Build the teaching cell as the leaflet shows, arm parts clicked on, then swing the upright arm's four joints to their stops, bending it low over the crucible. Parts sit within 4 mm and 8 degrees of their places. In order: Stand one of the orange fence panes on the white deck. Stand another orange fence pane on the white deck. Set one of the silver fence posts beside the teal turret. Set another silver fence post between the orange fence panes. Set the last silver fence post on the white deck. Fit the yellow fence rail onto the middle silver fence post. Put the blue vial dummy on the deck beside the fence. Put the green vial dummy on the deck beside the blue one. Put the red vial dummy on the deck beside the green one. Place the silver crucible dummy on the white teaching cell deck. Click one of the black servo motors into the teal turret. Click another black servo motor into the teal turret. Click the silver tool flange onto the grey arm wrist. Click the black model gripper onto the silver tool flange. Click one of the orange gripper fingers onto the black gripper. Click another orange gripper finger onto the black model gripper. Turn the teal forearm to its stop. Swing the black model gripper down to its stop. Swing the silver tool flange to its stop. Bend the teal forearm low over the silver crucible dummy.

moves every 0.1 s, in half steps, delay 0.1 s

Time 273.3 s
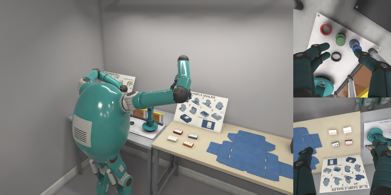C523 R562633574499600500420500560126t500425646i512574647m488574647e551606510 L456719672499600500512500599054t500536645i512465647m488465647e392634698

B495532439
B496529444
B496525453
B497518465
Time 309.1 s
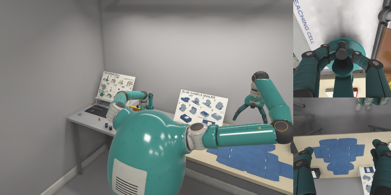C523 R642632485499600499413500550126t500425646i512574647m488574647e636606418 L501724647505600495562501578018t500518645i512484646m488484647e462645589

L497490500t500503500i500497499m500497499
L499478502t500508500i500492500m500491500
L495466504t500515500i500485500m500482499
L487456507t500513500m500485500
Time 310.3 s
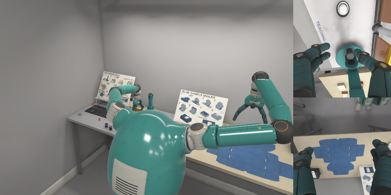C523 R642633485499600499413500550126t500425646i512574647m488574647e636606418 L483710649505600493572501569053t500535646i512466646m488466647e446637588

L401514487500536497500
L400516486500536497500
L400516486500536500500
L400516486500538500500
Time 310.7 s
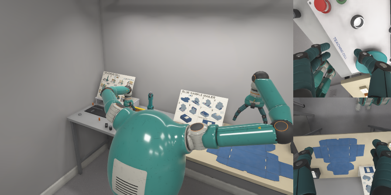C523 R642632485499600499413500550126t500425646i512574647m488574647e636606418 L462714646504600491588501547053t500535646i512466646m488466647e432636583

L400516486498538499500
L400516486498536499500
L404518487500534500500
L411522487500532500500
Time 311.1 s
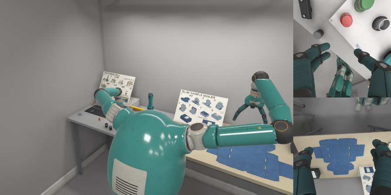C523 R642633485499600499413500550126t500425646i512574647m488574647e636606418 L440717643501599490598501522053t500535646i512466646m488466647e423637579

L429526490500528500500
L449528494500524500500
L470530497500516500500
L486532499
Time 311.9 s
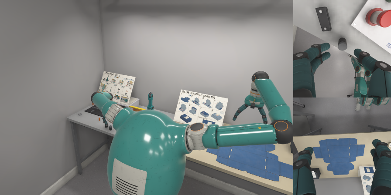C523 R642633485499600499413500550126t500425646i512574647m488574647e636606418 L425727640499599489600501500053t500535646i512466646m488466647e421642577

hold
L502508497499500502500t500495500i500505500m500505500
L505516494
L504528495t500495500m500505500
L501534498t500495500i500505500m500505500
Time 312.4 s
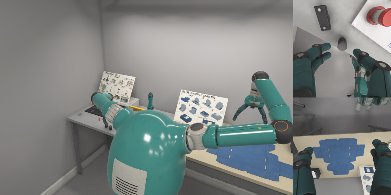C523 R642633485499600499413500550126t500425646i512574647m488574647e636606418 L425728640498599489600502500047t500532646i512469646m488469647e421642577

L501534498t500495500i500505500m500505500
L500528500t500495500m500505500
L500520500t500495500i500505500m500505500
L500512500t500495500i500504500m500505500
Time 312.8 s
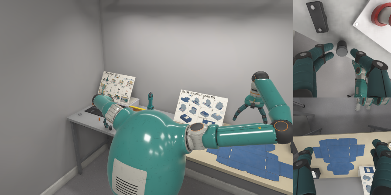C523 R642633485499600499413500550126t500425646i512574647m488574647e636606418 L426736639498599488600502500035t500526646i512474646m488475647e423647578

L502506501t500495500i500504500m500505500
Lt500495500i500504500m500505500
L500500500t500495500i500504500m500505500
Lt500495500i500504500m500505500
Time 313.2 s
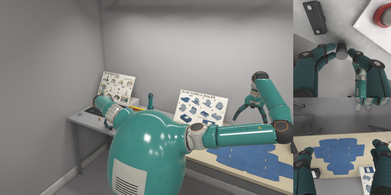C523 R642633485499600499413500550126t500425646i512574647m488574647e636606418 L426737639498599489600502500023t500520646i512479646m488480647e424648578

Lt500499500i500504500m500506500
Li500504500m500501499
L500498500i500504500m500500499
L503482500500504500500i500505500
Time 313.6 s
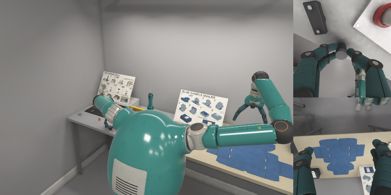C523 R642633485499600499413500550126t500425646i512574647m488574647e636606418 L426737639498599489600502500020t500520646i512483646m488482647e423648578

L510462497500512500500t500494498i500502499m500505499e488464499
L527456491500522500500t500486495i500507497m500511497
L546464480500528500500i500508497
L562472475500532500500t500485494i500510496m500512496
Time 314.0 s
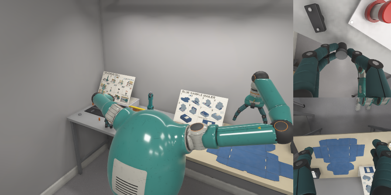C523 R642633485499600499413500550126t500425646i512574647m488574647e636606418 L428731639497599489600502491018t500518646i512484646m488483647e421642578

L569480473500536500500t500485494i500511496m500513496
L575486472500538500500t500484493i500512495m500514495
L573488471500538500500
L575490472498536499500m500514495
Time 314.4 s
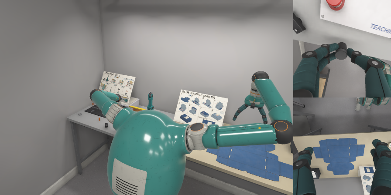C523 R642632485499600499413500550126t500425646i512574647m488574647e636606418 L443726633494599490594502466016t500517645i512484646m488483647e420636577

L573490471498536499500t500483493
L576490470498538499500i500512496m500515495
L573490471500538500500i500513495m500515494
L573490471500536500500t500482492
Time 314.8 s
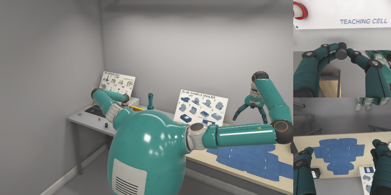C523 R642632485499600499413500550126t500425646i512574647m488574647e636606418 L461724626491599492579502438016t500517645i512485646m488483647e423635579

L573490471500536500500m500516494
L575492472500538500500i500514495e533498516
L575492472500538500500t500481492
L573490471500536500500
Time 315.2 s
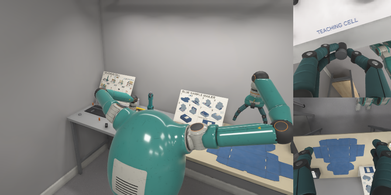C523 R642632485499600499413500550126t500425646i512574647m488574647e636606418 L475722621490599494561502421016t500517645i512485646m488483647e428635582

L573492468497536500500t500480491i500514494m500517493
L575488472500538500500i500515494
L575490472500538500500m500518493
L573490471500536500500t500479491
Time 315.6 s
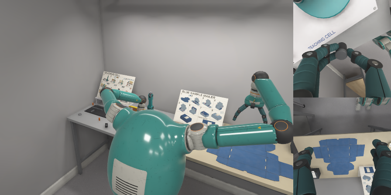C523 R642633485499600499413500550126t500425646i512574647m488574647e636606418 L493720614488599497534502406016t500517645i512485646m488483646e439637586

L573492471500536500500
L575490472500538500500
L572490472500538500500
L574490479500536500500
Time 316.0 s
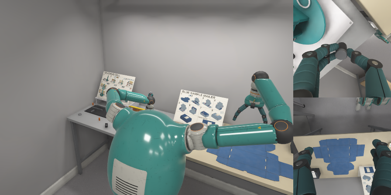C523 R642633485499600499413500550126t500425646i512574647m488574647e636606418 L509718609487599501506502400016t500517645i512485646m488483647e450638589

L574488489500536500500e564498509
L565486517500538500500e561494507
L550486544498538499500
L527488564500536497500
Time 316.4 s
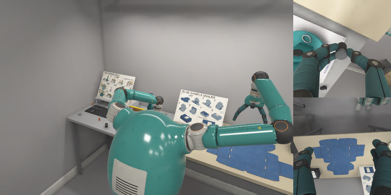C523 R642633485499600499413500550126t500425646i512574647m488574647e636606418 L524716610487599504479501402016t500517645i512485646m488483647e463638590

L508490575501536498500
L497496579503536500500
L495500575501536498500
L495510562500532500500
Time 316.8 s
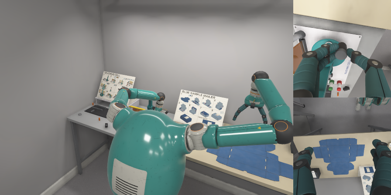C523 R642632485499600499413500550126t500425646i512574647m488574647e636606418 L526714623489599507456501410016t500517645i512485646m488483647e467638590

L496518545502524501500
L498526526503514500500
L499528512501506498500
L500520503
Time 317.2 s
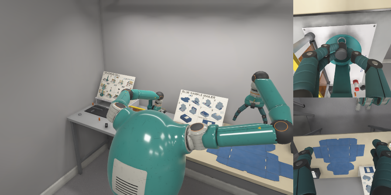C523 R642633485499600499413500550126t500425646i512574647m488574647e636606418 L525718634490599509440501420016t500517645i512485646m488483647e470642589

hold
hold
hold
L497500498504502501500
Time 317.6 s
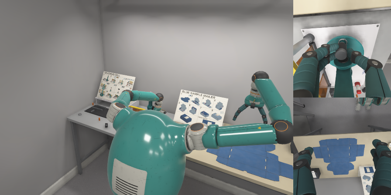C523 R642632485499600499413500550126t500425646i512574647m488574647e636606418 L525720634490599509440501420016t500517645i512485646m488483647e471643589

L496502495508502499500
L497504498
L498508499
L500510500
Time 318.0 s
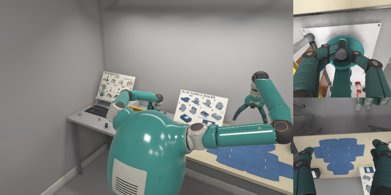C523 R642632485499600499413500550126t500425646i512574647m488574647e636606418 L524721634491599513439505421016t500517645i512485646m488483647e468642589

L500512500
L500512500
L501512498
L501512498
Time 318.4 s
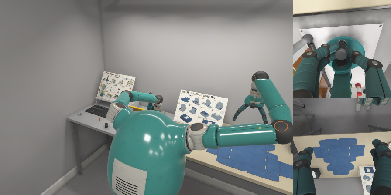C523 R642633485499600499413500550126t500425646i512574647m488574647e636606418 L524723634491599513439505421016t500517645i512485646m488483647e469643589

L500512500
hold
hold
hold
L500500500
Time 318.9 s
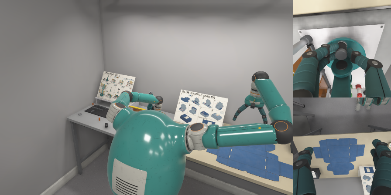C523 R642633485499600499413500550126t500425646i512574647m488574647e636606418 L525724634491599513439505421016t500517645i512485646m488483647e469644589

L500496500
hold
Lt500480491m500519492
L500496500502500501500
hold
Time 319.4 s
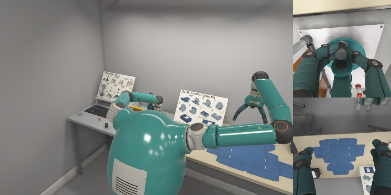C523 R642633485499600499413500550126t500425646i512574647m488574647e636606418 L525724634491599513439504421016t500517645i512485646m488483647e469644589

hold
L500498500t500485494i500512496m500514495
Lt500495498i500504498m500505498
Lt500501500i500499500m500499500
L498492499t500502500i500498500m500498500
L498482499t500503500i500497500m500497500
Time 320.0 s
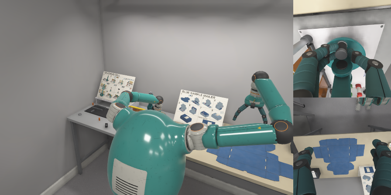C523 R642632485499600499413500550126t500425646i512574647m488574647e636606418 L525724634490599513439505421019t500519646i512483646m488482647e469644589

L501470498t500504500i500496500m500496500
L509460495t500512500i500487500m500489500
L519452489t500518500i500481500m500482500
L529448482
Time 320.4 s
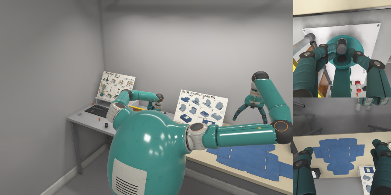C523 R642632485499600499413500550126t500425646i512574647m488574647e636606418 L526717633490599513439505421034t500527646i512475647m488475647e469640590

L531450476
L513468467
L488488460
L468498450
